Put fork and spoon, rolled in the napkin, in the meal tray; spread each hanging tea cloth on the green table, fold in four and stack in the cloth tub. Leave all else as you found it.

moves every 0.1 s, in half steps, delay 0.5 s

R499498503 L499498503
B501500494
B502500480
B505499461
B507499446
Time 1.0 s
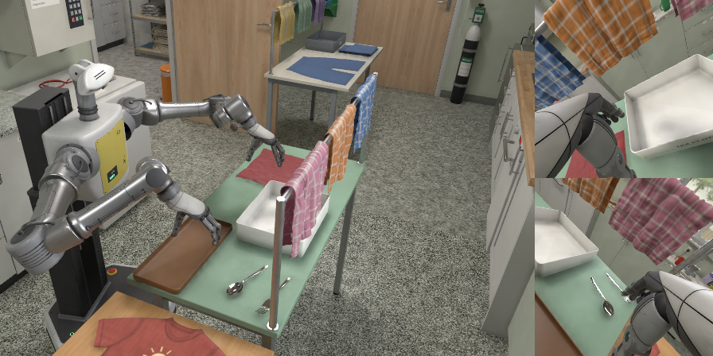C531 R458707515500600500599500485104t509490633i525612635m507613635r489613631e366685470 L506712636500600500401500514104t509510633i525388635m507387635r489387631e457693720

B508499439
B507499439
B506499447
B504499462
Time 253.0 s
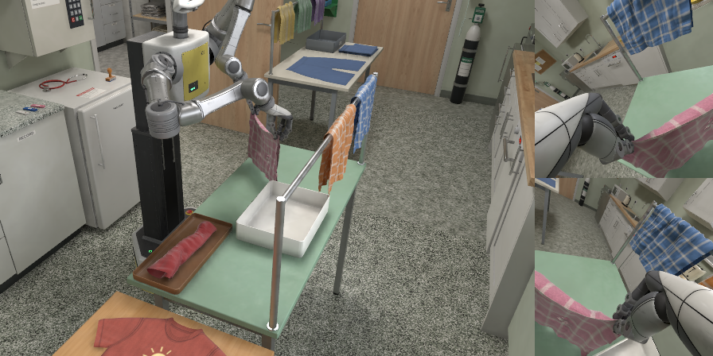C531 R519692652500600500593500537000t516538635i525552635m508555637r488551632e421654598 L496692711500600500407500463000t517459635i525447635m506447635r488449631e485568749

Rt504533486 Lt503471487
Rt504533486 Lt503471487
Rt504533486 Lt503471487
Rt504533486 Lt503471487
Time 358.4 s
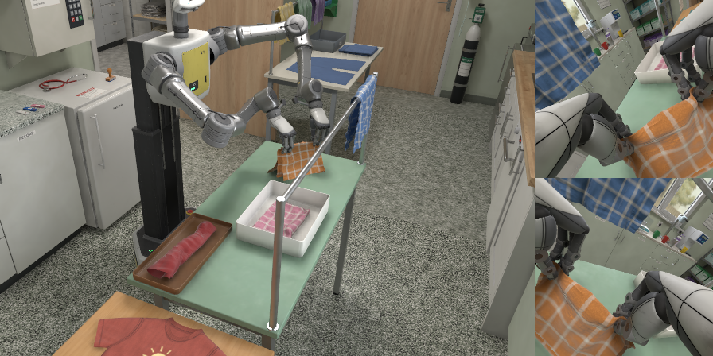C531 R532720682509600503565496424000t517538634i527552635m508553636r488551632e461673625 L563720703494600493452504588000t517460634i525444636m506444635r489449632e539620801

R499454465500474500500t503530487 L474454490502476499500t503471487
R498456469500476500500t503530487 L474456492500476500500t503471487
R498456473500476500500t503530487 L475458495500476500500t503471487
R496460476500476500500t503530487 L473460496500476500500t503471487
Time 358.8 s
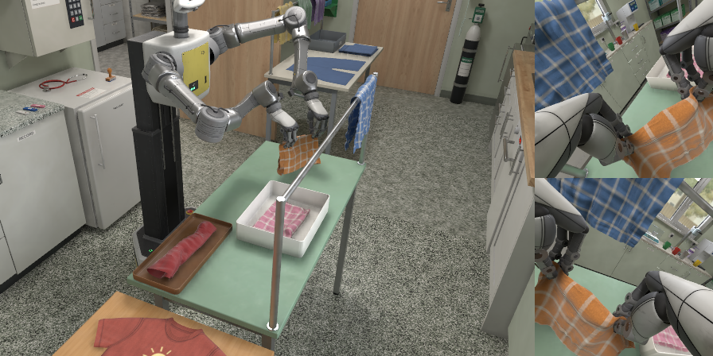C531 R533710676508600504576496436000t517539635i527552635m508553636r488551632e455664617 L559710701496600492438504578000t517460634i525444636m507444635r489449632e537612800

R497460478500476500500t503530487 L470464499502476499500t503471487
R496466482500478500500t503530487 L471468501502480499500t503471487e484468476
R498472486502480499500t503530487 L475472502501482497500t503471487e485472480
R497480490502486499500t503530487 L482480502500486500500t503471487e489480485
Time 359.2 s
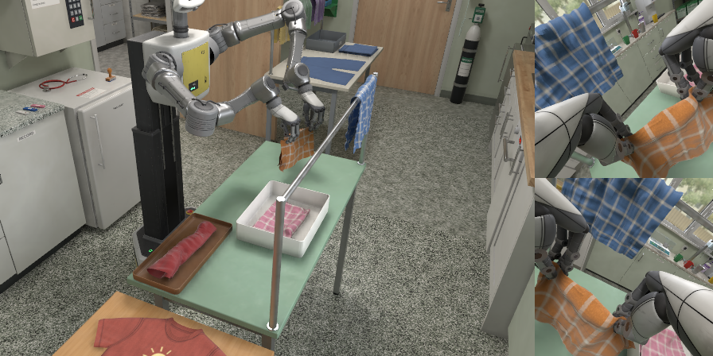C531 R533701669507600505586496450000t517539635i527552635m508553636r488551632e448656611 L554701699497600491425503566000t517460634i525444636m506444635r489449632e534605797

R498486494500490500500t503530487 L488486502500490500500t503471487
R499490498t503530487 L495492504t503471487
Rt503530487 Lt503471487
R500498500t503530487 Lt503471487
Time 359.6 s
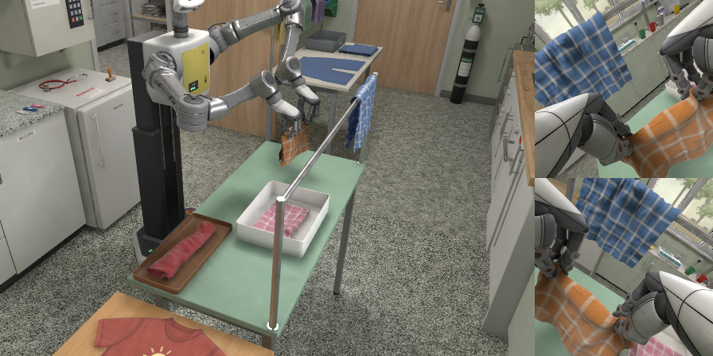C531 R532694665506600506593497464000t517539634i527552635m508553636r488551632e442651607 L549694698498600491416503554000t517460634i525444636m506444635r489449632e531599794

Rt503530487 Lt503471487
Rt503530487 Lt503471487
Rt503530487 Lt503471487 B500498500
Rt503530487 Lt503471487 B500492500
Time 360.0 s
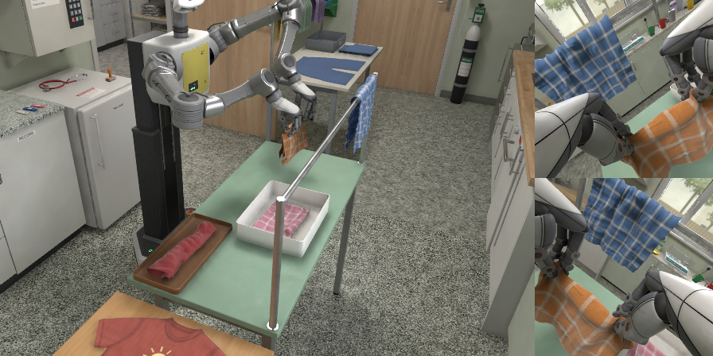C531 R532692664505600507595497470000t517539634i527552635m508553636r488551632e440649606 L547692698499600491412504548000t517460634i525444636m506444635r489449632e530597793

Rt503530487 Lt503471487 B499482500
Rt503530487 Lt503471487 B498470500
Rt503530487 L494500494t503471487 B497459500
Rt503530487 Lt503471487 B496449499
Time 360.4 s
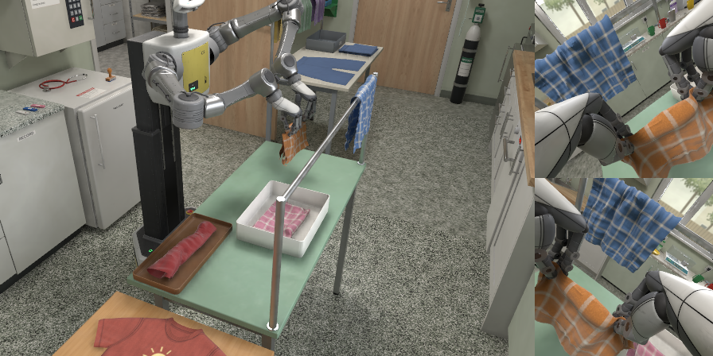C531 R532692664506600507595497470000t517539634i527552635m508553636r488551632e440649606 L547692698499600491412504548000t517460634i525444636m506444635r489449632e530597792

Rt503530487 Lt503471487 B496442499
Rt503530487 Lt503471487 B496436499
Rt503530487 Lt503471487 B496433500
Rt503530487 Lt503471487 B495431500
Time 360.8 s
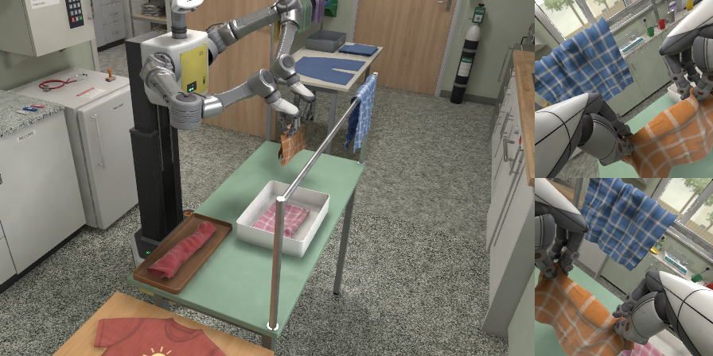C531 R529692658505600506595497470000t517539634i527552635m508553636r488551632e435649596 L544692691499600490412504548000t517460634i525444636m506444635r489449632e525597782

Rt503530487 Lt503471487 B495433499
Rt503530487 Lt503471487 B496435499
Rt503530487 Lt503471487 B496439499
Rt503530487 Lt503471487 B496445500
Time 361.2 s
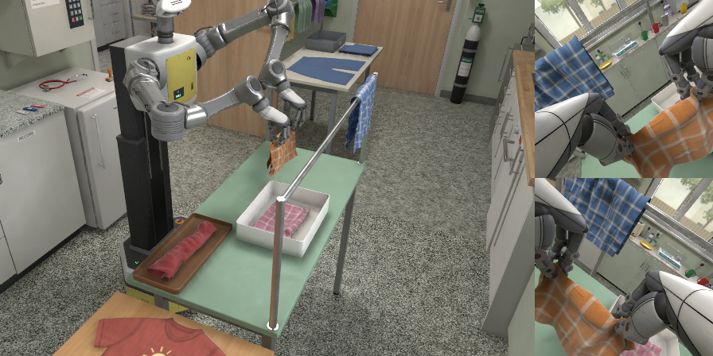C531 R517692634506600507595497470000t517539634i527552635m508553636r488551632e423649573 L532692668499600491413504548000t517460634i525444636m506444635r489449632e513597759

Rt503530487 Lt503471487 B497454500
Rt503530487 Lt503471487 B498464500
Rt503530487 Lt503471487 B498474499
Rt503530487 Lt503471487 B499486499
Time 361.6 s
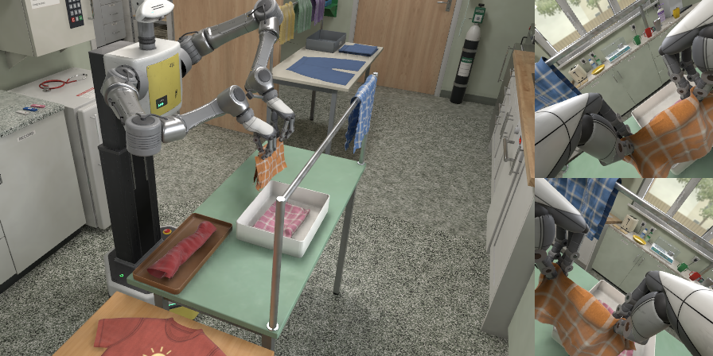C531 R504692610506600507595497470000t517539634i527552635m508553636r488551632e411649549 L519692643499600491413504548000t517460634i525444636m506444635r489449632e501597735

Rt503530487 Lt503471487
Rt503530487 Lt503471487
Rt503530487 Lt503471487
Rt503530487 Lt503471487
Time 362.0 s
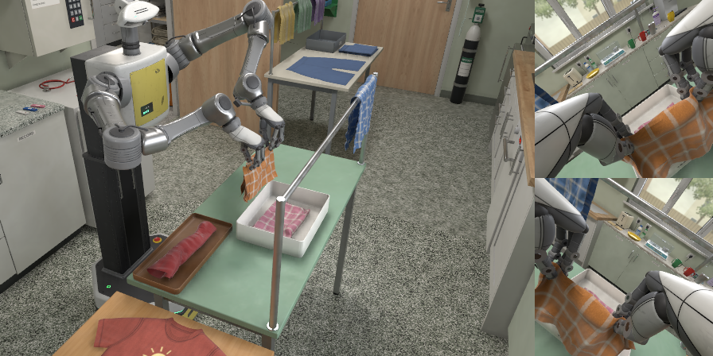C531 R496692593506600507595497470000t517539634i527552635m508553636r488551632e404649535 L510692627499600491413504549000t517460634i525444636m506444635r489449632e494597721

Rt503530487 Lt503471487
Rt503530487 Lt503471487
Rt503530487 Lt503471487
Rt503530487 Lt503471487
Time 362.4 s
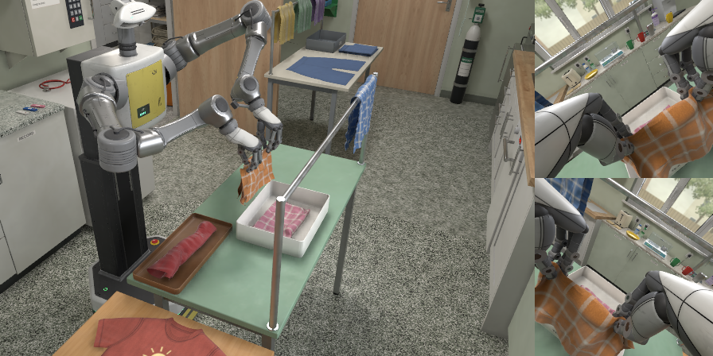C531 R495692592506600507595497470000t517539634i527552635m508553636r488551632e403649534 L510692626499600491413504549000t517460634i525444636m506444635r489449632e493597720

Rt503530487 Lt503471487
Rt503530487 Lt503471487
R499498503t503530487 L499498503t503471487
Rt503530487 Lt503471487
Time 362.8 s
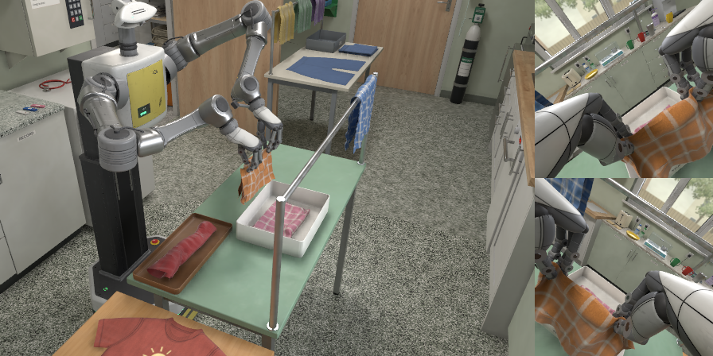C531 R495692592506600507595497469000t517539634i527552635m508553636r488551632e403649534 L509692625499600491413504549000t517460634i525444636m506444635r489449632e493597720

R498498501t503530487 Lt503471487
Rt503530487 Lt503471487
Rt503530487 Lt503471487
Rt503530487 Lt503471487
Rt503530487 Lt503471487
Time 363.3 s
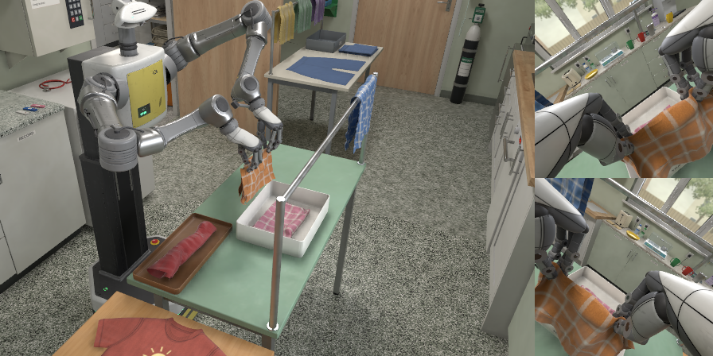C531 R495692592506600507595497469000t517539634i527552635m508553636r488551632e403649534 L510692625499600491413504549000t517460634i525444636m506444635r489449632e493597720

Rt503530487 Lt503471487
Rt503530487 Lt503471487
Rt503530487 L497500503t503471487
R493500504t503530487 L493502504t503471487
R485504507t503530487 L486504509500500500500t503471487
R476510510t503530487 L479508513t503471487
R470514512t503530487 L471514516t503471487
R465520516t503530487 L466520519t503471487
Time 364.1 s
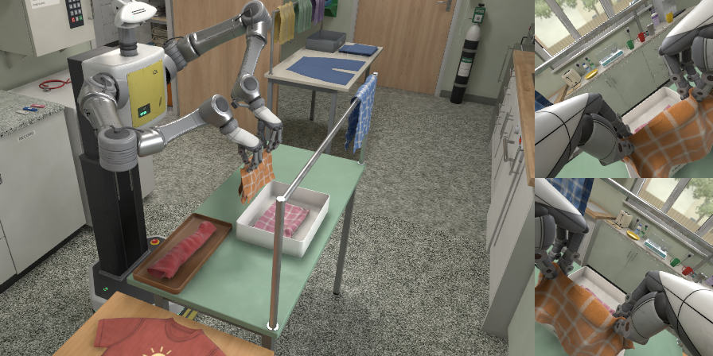C531 R495692592506600507595497469000t517539634i527552635m508553636r488551632e403649534 L510692625499600491413504549000t517460634i525444636m506444635r489449632e493597720

R463526516500498500500t503530487 L463528523t503471487
R465534516t503530487 L466536519t503471487e511524496
R468540512t503530487 L472542518t503471487
R474546511t503530487 L477546514t503471487
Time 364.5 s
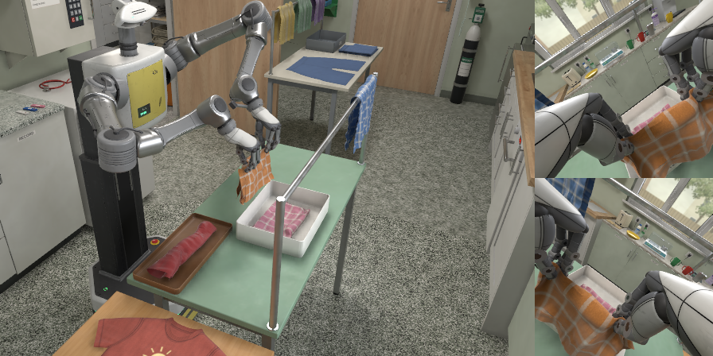C531 R492693593506600507595497469000t517539634i527552635m508553636r488551632e401651534 L507693627499600491413504549000t517460634i525444636m506444635r489449632e494598721

R481548506500500500500t503530487 L480548511t503471487
R487550504t503530487 L486550509t503471487
R492550502t503530487e494530502 L494550506t503471487e515542487
R510544497t503530487 L511546501501500502500t503471487e511536488
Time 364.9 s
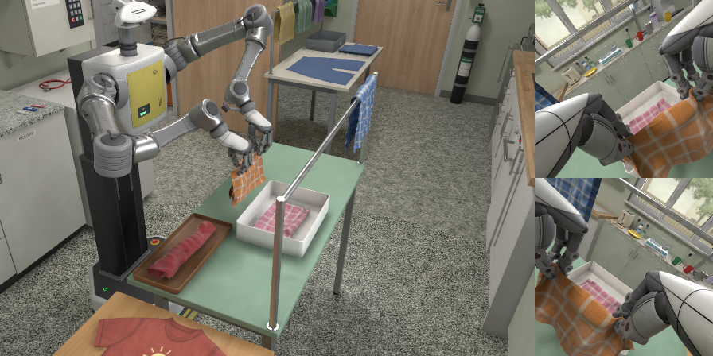C531 R485699596506600507595496470000t517539634i527552635m508553636r488551632e398656533 L500699630499600491413504549000t517460634i525444636m506444635r489449632e496602721

R526534489501500502500t503530487 L527538493t503471487e509530489
R538526481t503530487 L540526487501500502500t503471487
R542520480t503530487 L546520485t503471487
R544516479500500500500t503530487 L547516483t503471487
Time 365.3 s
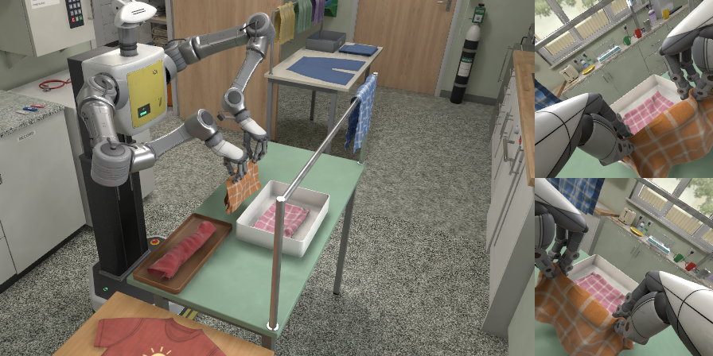C531 R482709598506600507595496470000t517539634i527552635m508553636r488551632e397663533 L496709631499600491413504549000t517460634i525444636m506444635r489449632e499611718

R544512479t503530487 L545514483t503471487
R546512479500500500500t503530487 L546512485500500500500t503471487e502514487
R546514481t503530487 L548514485501500502500t503471487e500514481
R544516479500498500500t503530487 L547516483t503471487e501516483
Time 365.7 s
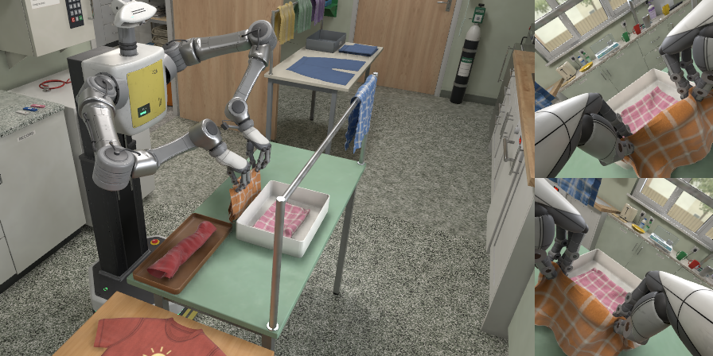C531 R488716595505600507595498470000t517539634i527552635m508553636r488551632e399665535 L502716629498600491412502548000t517460634i525444636m506444635r489449632e500616716

R542520480t503530487 L545522483t503471487e503524482
R542522480500500500500t503530487 L544524486t503471487
R541524483t503530487 L540526487t503471487
R539528483t503530487 L538530488t503471488
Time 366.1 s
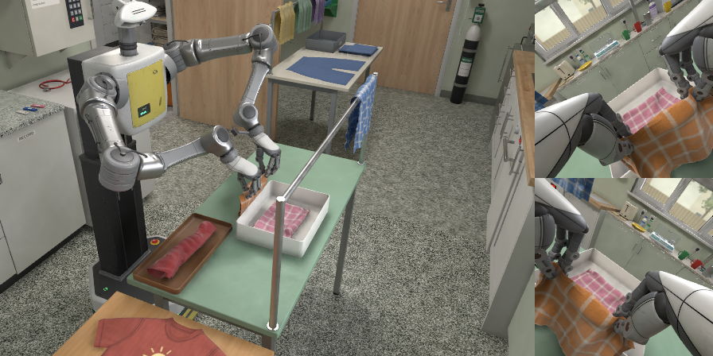C531 R497719591504600508595499470000t517539634i527552635m508553636r488551632e403666537 L511719625497600492412501548000t517460634i525444636m506444635r489449632e501618714

R536530482t503530487 L540530487t503471488
R537530484t503530487e523514518 L538532488t503471487
R536530482t503530487e525512519 L538532488t503471487
R537530484t503530487e523514520 L538532488t503471487
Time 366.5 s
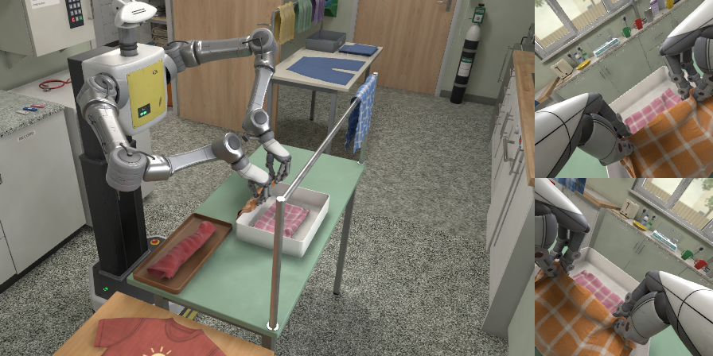C531 R506724587503600508596499471000t517539634i527552635m508553636r488551632e407668539 L520724621496600492412501548000t517460634i525444636m506444635r489449632e501623711

R537532484t503530487e524518522 L538532488t503471487
R535532484t503530487e524518524 L538532488t503471487
R534532483t503530487e527516525 L538532488t503471487
R535532484t503530487 L538530488t503471487
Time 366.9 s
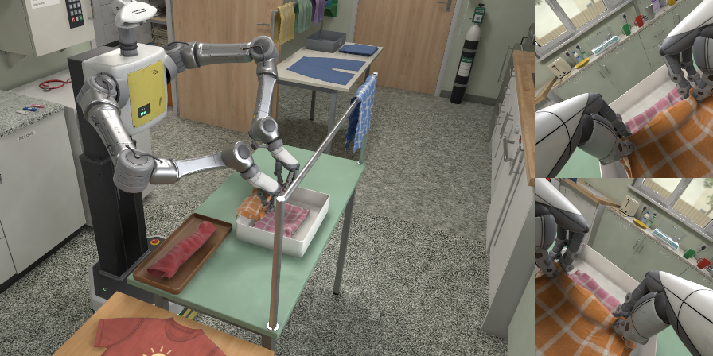C531 R514730584503600508596499471000t517539634i527552635m508553636r488551632e411671543 L528730618496600492412501548000t517459634i525444636m506444636r489449632e502629707

R534532483t503530487 L534532489t503471487
R531528486t503530487 L532528489t503471487e493534471
R527524487t503530487 L529526491t503471487
R520516489t503530487 L522518495t503471487
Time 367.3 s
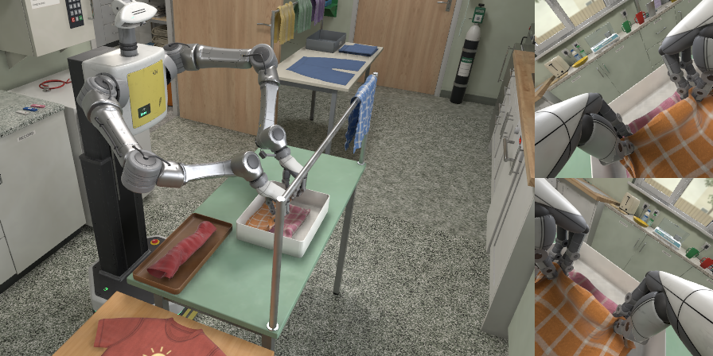C531 R522737581503600508596499471000t517539634i527552635m508553636r488551632e415674547 L536737614496600492412501548000t517459634i525444636m506444636r489449632e501636703

R513510494t503530487 L514512498t503471487
R505504496t503530487 Lt503471487
Rt503530487 Lt503471487
Rt503530487 Lt503471487
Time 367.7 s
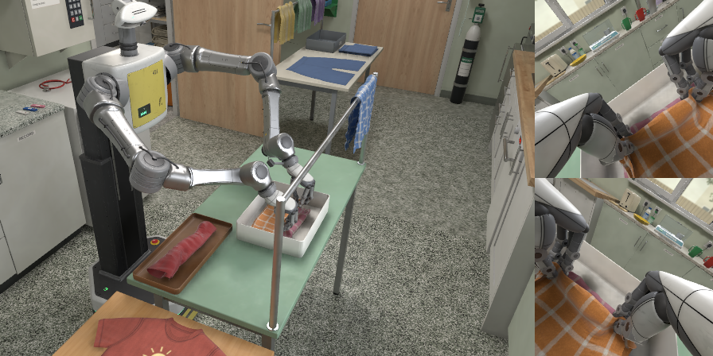C531 R529744578503600508596500471000t517539634i527552635m508553636r488551632e420677551 L543744611496600492412501548000t517459634i525444636m506444636r489449632e500642698

Rt503530487 L499500504t503471487
Rt503529488i494484493r500501500 Lt503472488i496519492
Rt502519492i496493497m498498497r500507501 L501500504t502482493i498510496m500502498r500493501
R499498498t499500498i499509501m499514501r500516501 L503498503t499501498i500492500m501489500r500481502
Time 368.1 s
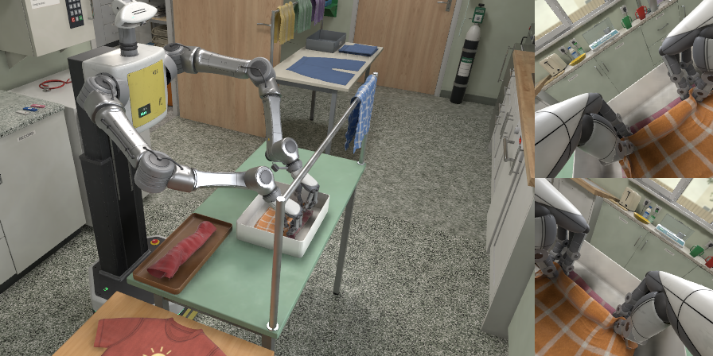C531 R531746577503600508596499471000t517539634i527552635m508553636r488551632e421677553 L546746610497600492412501548000t517459634i525444636m506444636r489449632e500644696

R501496497t498486500i501522500m499521500r500525500 L503496503t497516500i501480499m501481500r500479500
R503494497t497483500i501524500m499519500r500521500 L503494501t497519500i500479499m500484499r500479500
R502492499499500498500i499522498m499514499r500511499 L501494502t497517501i500483499m500486500r500490498
R501492502t499494500i499510498r500504499 L501494502499500498500t499507500i500494500m500494500r500494499
R498492501499500496500i500502500 L499492503499500496500t500501500
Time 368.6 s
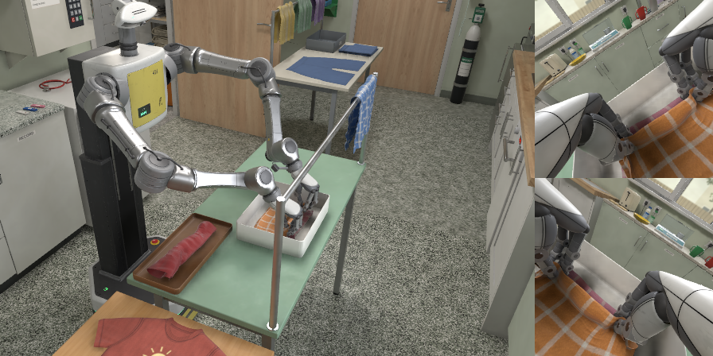C531 R531746577504600508596499471000t517539634i525554636m507556635r488557632e421678553 L546746610497600492412501548001t517459634i525443636m506441635r488442633e500645696

R498492501 L499492503i500501500
R498492501499500496500 L499492504499500496500
R498492501i500499500
L497496505
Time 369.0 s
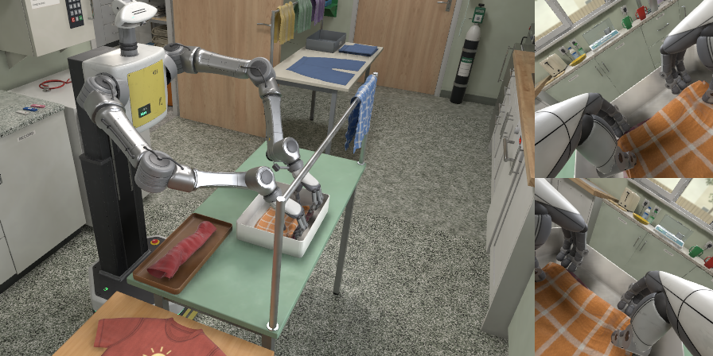C531 R532745576504600508596498470039t514523634i524579635m506577635r488577632e421677553 L547745610497600492412501548039t514477634i525421635m506423635r488423631e500644696

R498496501
R498496501 L499496503
hold
hold
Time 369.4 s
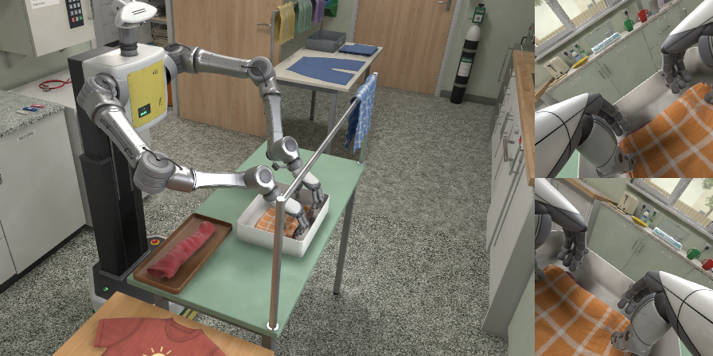C531 R532744576507600507595496471039t514523634i525578636m506578635r488578631e420677552 L547744610500600491412504548038t514476634i525422635m507422635r488422631e500644698

hold
hold
hold
R497498503 L497498505
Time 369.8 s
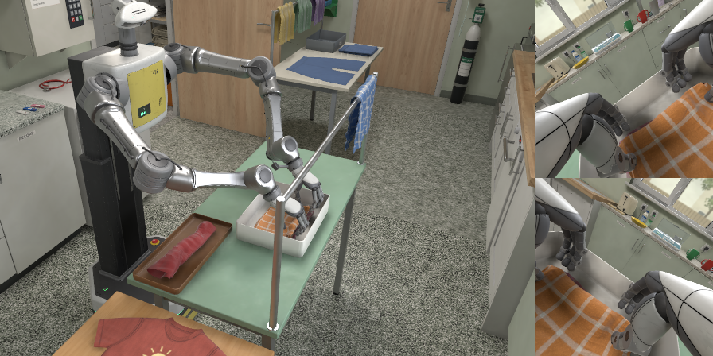C531 R532743575507600507595496471038t514523634i525578636m506578635r488578631e420677552 L547744611500600491412504548038t514476634i525422635m507422635r488422631e500644698

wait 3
R497488503497500497500t499497500i500504500m500504500r500504500 L497488503497500497500t499504500i500496500m500496500r500496500
R496476501496502495500t499493500i500507500m500507500r500508500 L497476505496500495500t499507500i500493500m500493500r500492500
R492460502495502491500t498490500i500510500m500510500r500511500 L494460508495500491500t498510500i500490500m500490500r500490500
R489448504496502489500 L491448511494498489500e506474523
R480438504499502484500e476488476 L489440525492496488500r500496500e509472539
